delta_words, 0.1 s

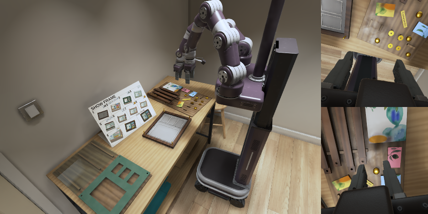R 90 700 1336, -10 99 8, 59 -1 81, 32. L 153 590 1089, 0 100 1, 47 -1 88, 76. Base. Camera 870, -6 60 80, 100 9 0

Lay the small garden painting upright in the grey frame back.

R right 1 down 4 away 9 tipnear 1 L right 1 down 2 away 10 tipnear 1 B517458466
